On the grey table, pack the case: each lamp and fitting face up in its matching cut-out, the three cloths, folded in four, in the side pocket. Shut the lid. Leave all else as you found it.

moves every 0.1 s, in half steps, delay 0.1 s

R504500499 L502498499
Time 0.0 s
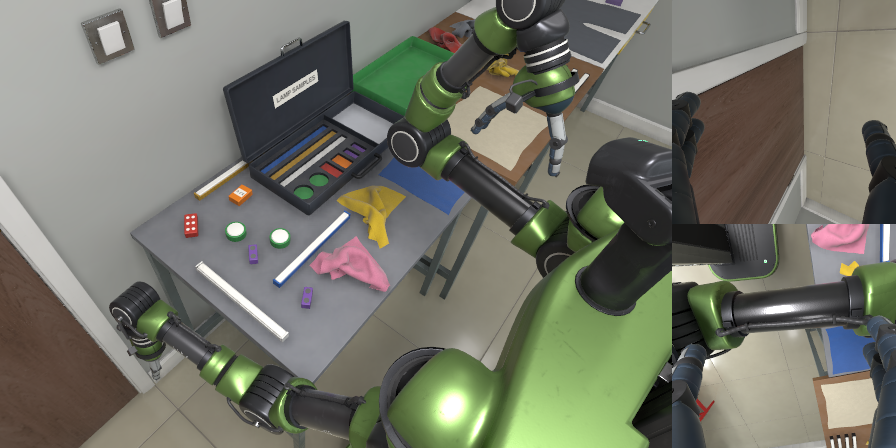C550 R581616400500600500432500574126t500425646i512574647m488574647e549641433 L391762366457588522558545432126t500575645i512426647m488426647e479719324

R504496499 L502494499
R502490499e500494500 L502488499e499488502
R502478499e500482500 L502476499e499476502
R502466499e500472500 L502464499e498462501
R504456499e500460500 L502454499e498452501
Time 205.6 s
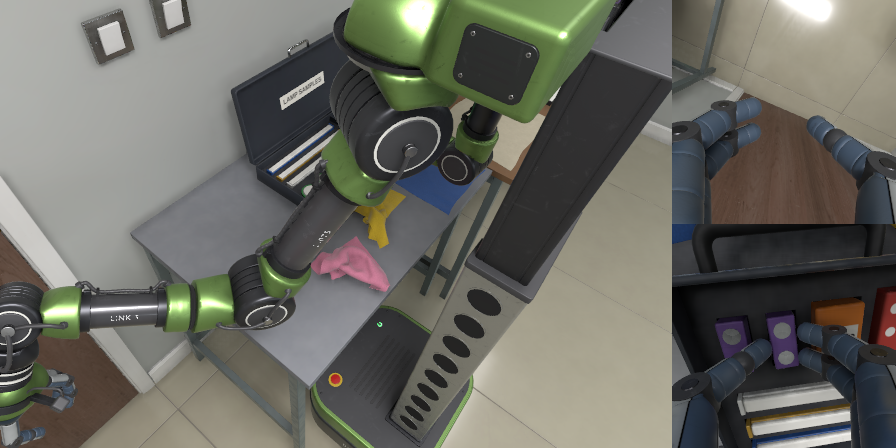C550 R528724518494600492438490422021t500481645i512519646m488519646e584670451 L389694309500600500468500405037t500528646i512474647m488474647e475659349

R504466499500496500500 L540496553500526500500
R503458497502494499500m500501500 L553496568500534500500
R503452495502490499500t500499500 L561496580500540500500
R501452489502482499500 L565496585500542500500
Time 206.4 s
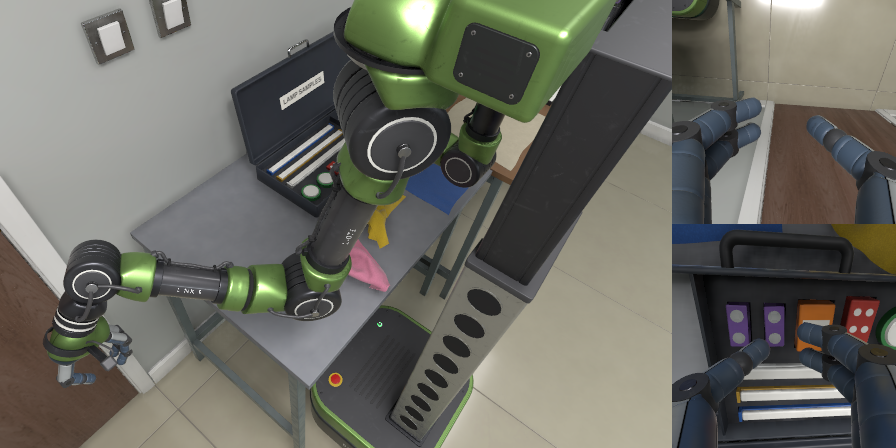C550 R527711515496600494454493411023t500480645i512519646m488520646e588670448 L407694333500600499432499427037t500528646i512474647m488474647e501669360

R498466463504456501500 L567496587502544499500
R498466463504454501500 L565496587500544500500
R498466463506456500500 L565496587500544500500
R497466461506456498500 L565498587502544499500
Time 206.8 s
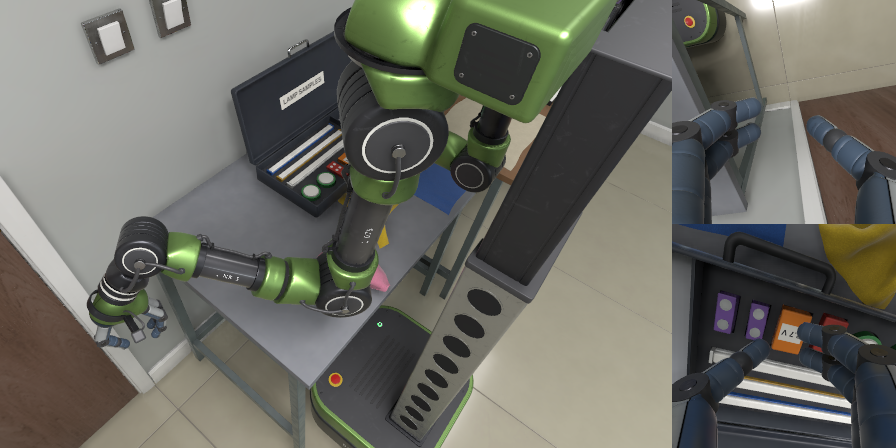C550 R526705508498600496479496402023t500480645i512519646m488520646e593670444 L418693349499600499415499448037t500528646i512474647m488474647e515670362

R497466461506456498500 L568498589502544499500
R495470462504456499500 L571500592502544499500
R493474460502456501500 L574500597502544499500
R490480457502454501500 L580502602501544498500
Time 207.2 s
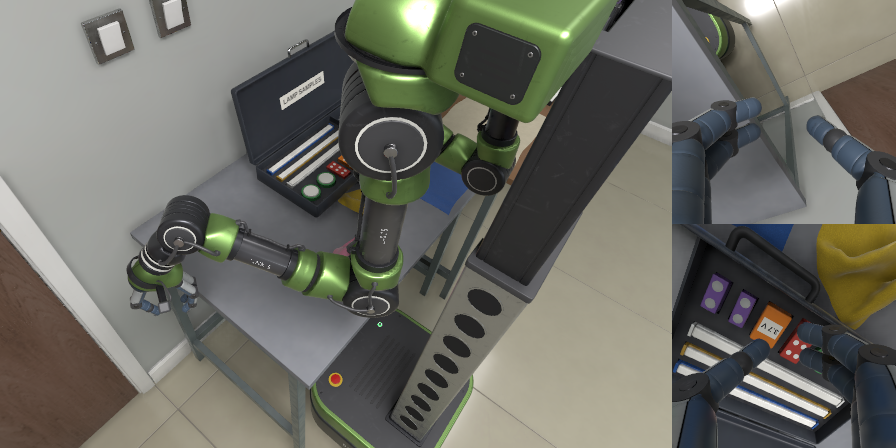C550 R525700502500600500506500400023t500480645i512519646m488520646e598669442 L430693364499600499404499472037t500528646i512474647m488474647e528670361

R487486454500454500500 L583502607501544498500
R485492450500456500500 L584504609502544499500
R483494451500456500500 L584504609502544499500
R483494451500456500500 L582504609502544499500
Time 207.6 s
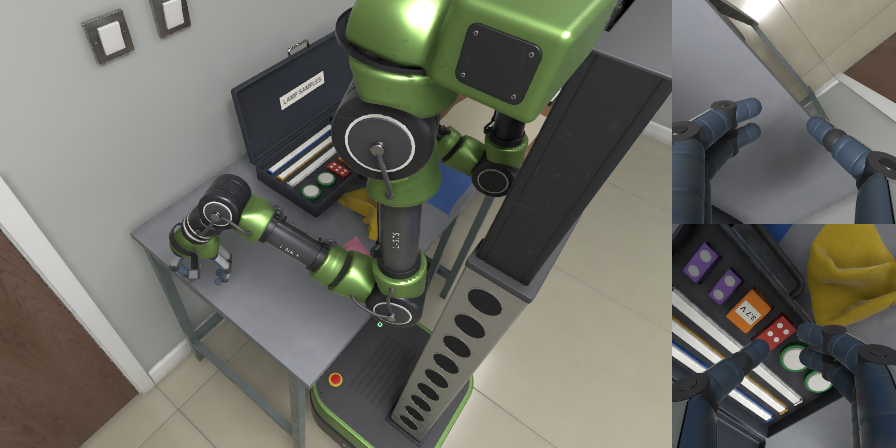C550 R523697494500600500532500405023t500480645i512519646m488520646e603668441 L444694383500600499400500498037t500528646i512474647m488474647e538668354

R482494451499454502500 L582504609502544499500
R482494451499456502500 L584504609502544499500
R483494451498456501500 L584504611503542497500
R482494453500456500500 L584504611503542497500
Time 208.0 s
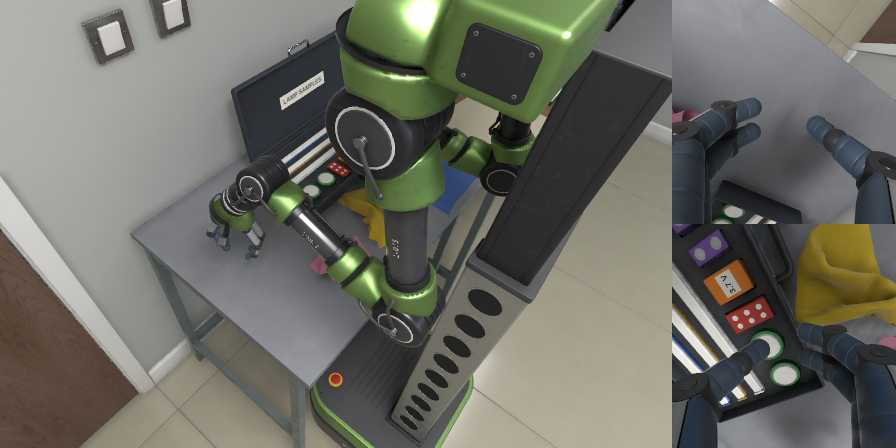C550 R520697486500600500556500417023t500480645i512519646m488520646e606668441 L458694402499600499403499525037t500528646i512474647m488474647e537667345

R483494455500458500500 L583504611501544498500
R484496461501464502500 L580504608502544499500
R489496470498472501500 L576504605502542499500
R494498481498482501500 L568504590501534498500
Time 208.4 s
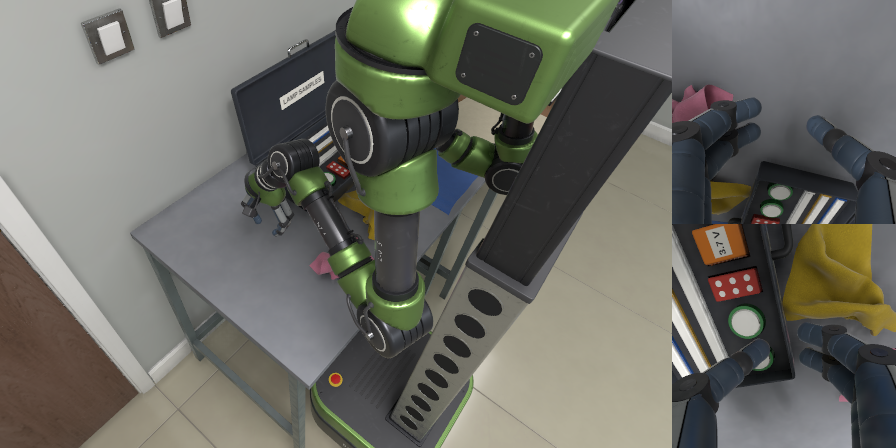C550 R516696478500600501574501433023t500480645i512519646m488520646e608667443 L472695421499600499413500549037t500528646i512474647m488474647e528668343

L553504568501526498500
L534502544501516498500
hold
hold
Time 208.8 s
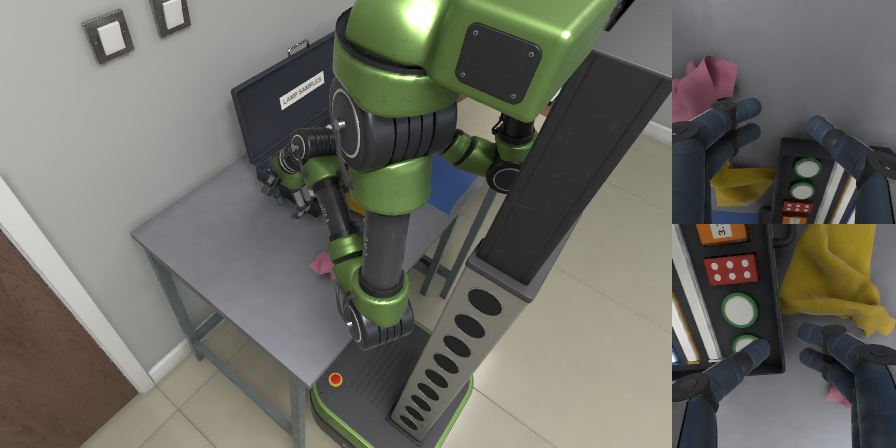C550 R516696477500600500578500438023t500480645i512519646m488520646e608667443 L480696432499600499421500561037t500528646i512474647m488474647e524669346

hold
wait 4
L499500498
hold
hold
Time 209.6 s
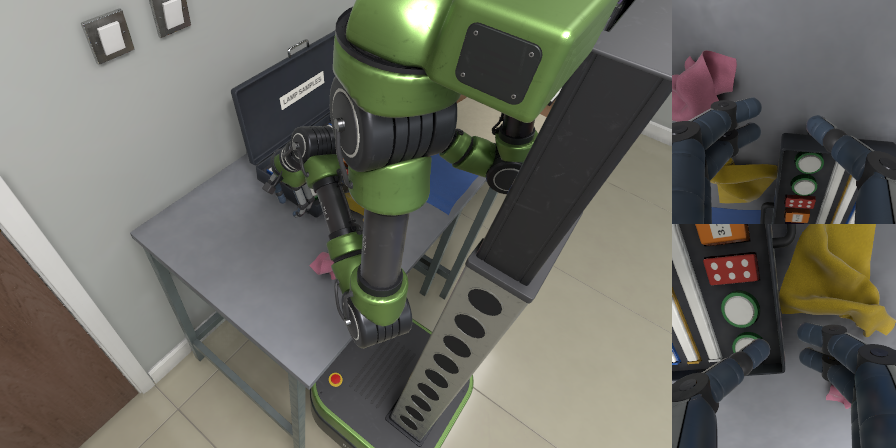C550 R516696477500600500578500438023t500480645i512519646m488520646e608667443 L480696432500600500421500562037t500528646i512474647m488474647e524669346

hold
hold
B495497500
B486491500
B476484499
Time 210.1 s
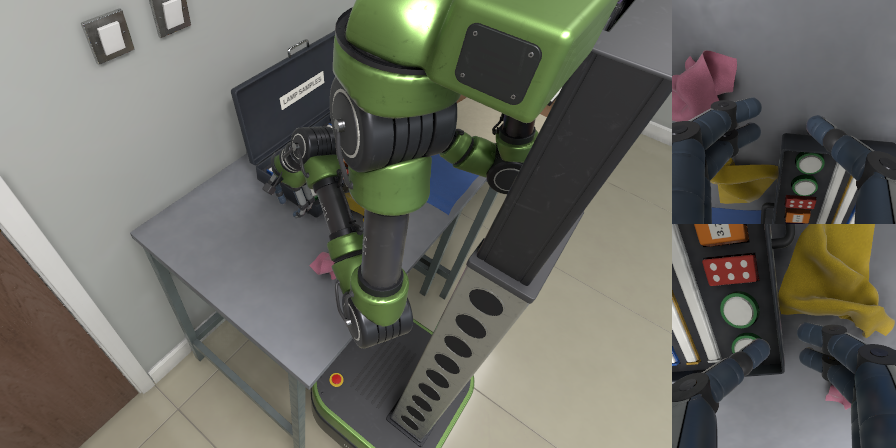C550 R518696476500600500578500438023t500480645i512519646m488520646e611667442 L482696432501600499421501562037t500528646i512474647m488474647e527669346

R512496497 B467479499
B459474499
B453470499
B448467498
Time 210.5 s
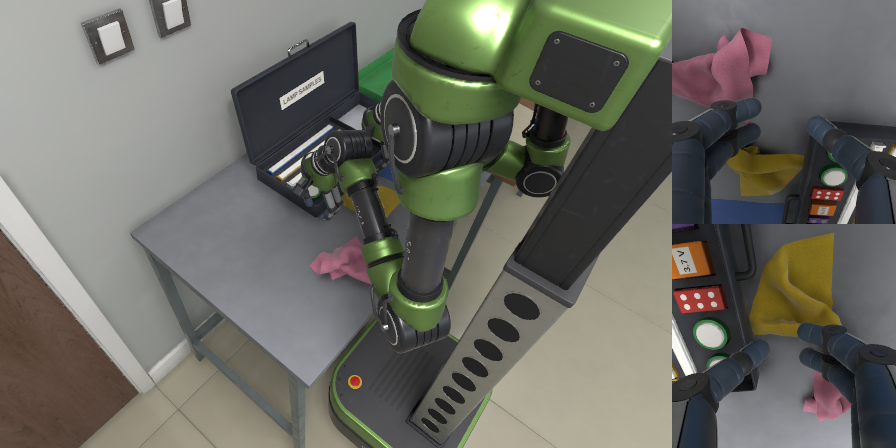C550 R540695474500600500578500437023t500480645i512519646m488520646e632667440 L504696430500600500422500562037t500528646i512474647m488474647e547668344

B446465498
L500500500 B446465498
B447466498
B450468499
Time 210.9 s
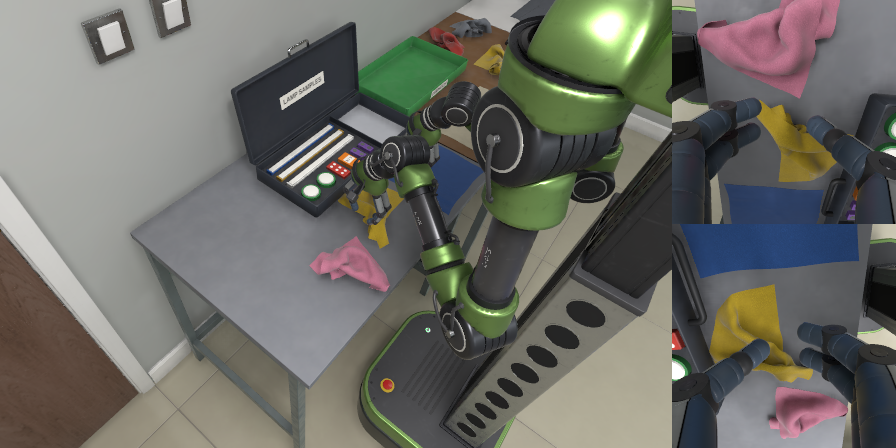C550 R568695472500600500578500437023t500480645i512519646m488520646e660667437 L532696428500600499422500562037t500528646i512474647m488474647e575669341

B455471499
B462475499
B470481499
B479487499
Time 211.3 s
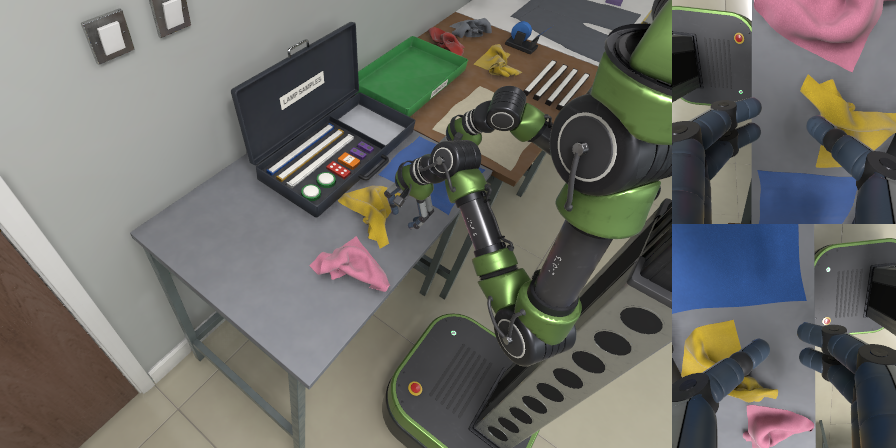C550 R589695470499600500577500437023t500480645i512519646m488520646e680667435 L553695426499600500422500563037t500528646i512474647m488474647e595669339

B489493499
B497495500
B500488500
B501475500
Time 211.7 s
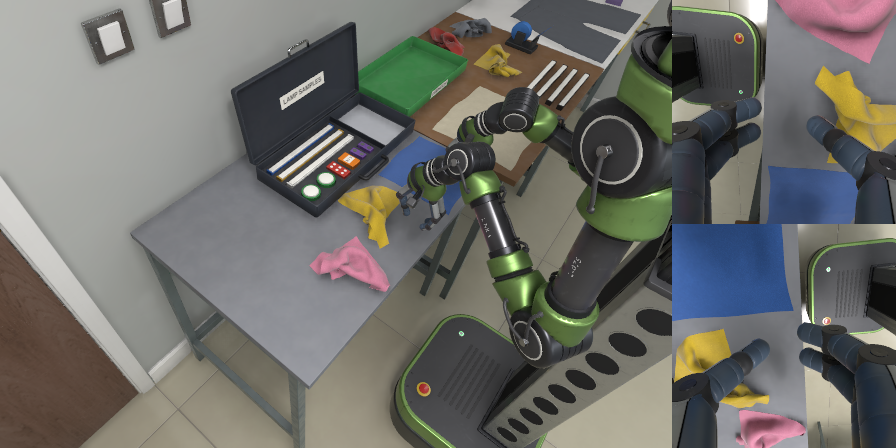C550 R592695470500600500577500437023t500480645i512519646m488520646e685667436 L556696427500600500422500563037t500528646i512474647m488474647e600669341

B500462500
B500452499
B499445499
B500441499
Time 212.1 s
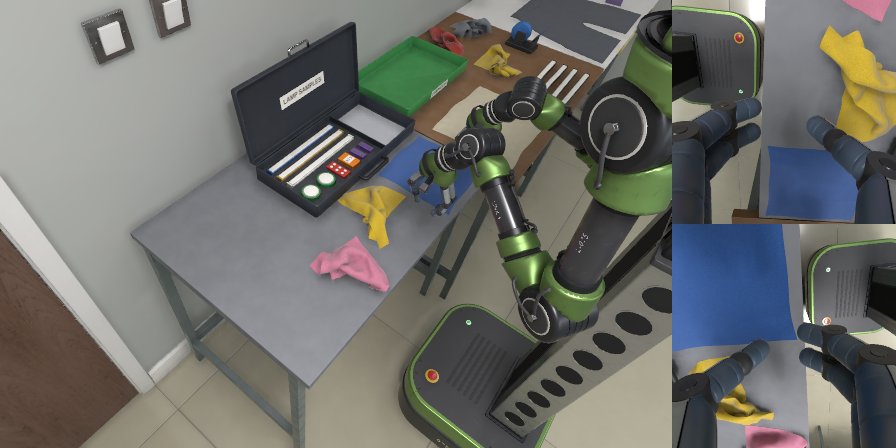C550 R606695487500600500577500436023t500480645i512519646m488520646e698667451 L570696443500600499422500563037t500528646i512474647m488474647e612669356

B500441499
B500444499
B500449499
B500457499
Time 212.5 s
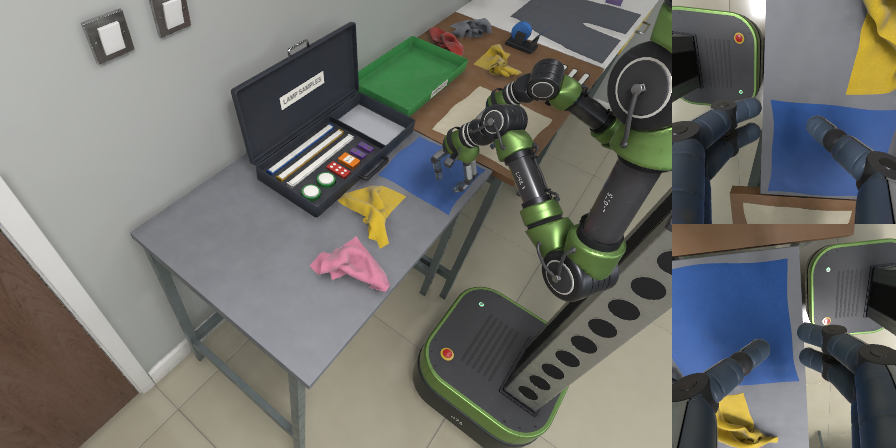C550 R622696506500600499577500436023t500480645i512519646m488520646e713667470 L585696463500600499422500563037t500528646i512474647m488474647e627669375

B500468500
B500481500
hold
hold
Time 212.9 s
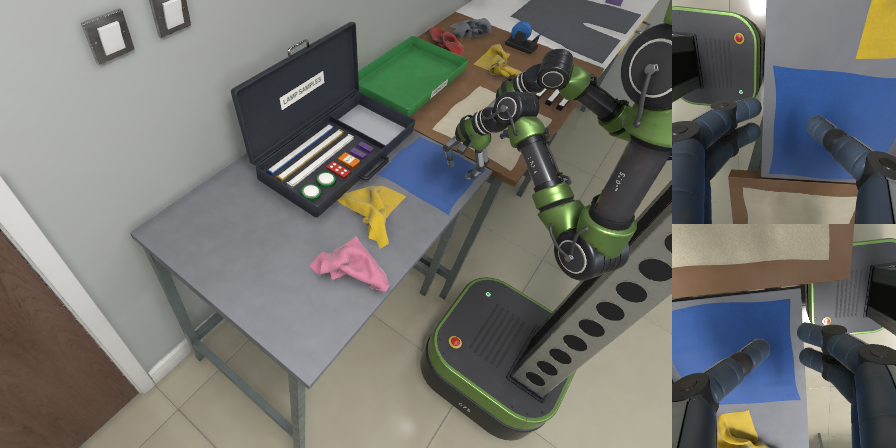C550 R628696514499600499577500436023t500480645i512519646m488520646e719667478 L592696470500600499423500563037t500528646i512474647m488474647e634668382

hold
hold
hold
hold
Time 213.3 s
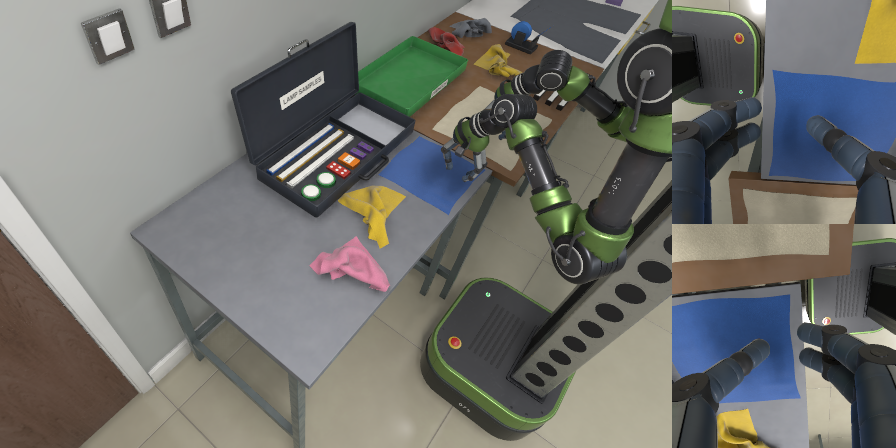C550 R627695512500600500577500436023t500480645i512519646m488520646e719667477 L591696469500600500422500563037t500528646i512474647m488474647e633669382

hold
hold
hold
hold
